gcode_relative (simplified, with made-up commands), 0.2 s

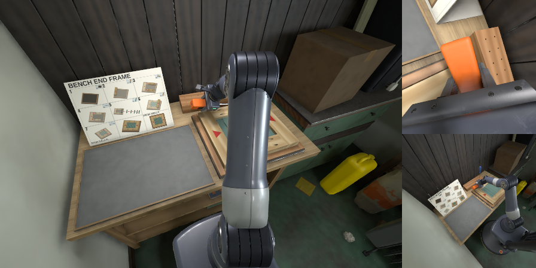R 664 -122 111, 54 26 -80, 84 -15 52, 42. Base. Head -20 49. Camera 15 126 680, 62 -23 -75, -35 -94 0

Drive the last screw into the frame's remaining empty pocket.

G91 G1 X-0.1 Y-12.3 Z-4.8 A0.0 B0.0 C0.0 S31.8
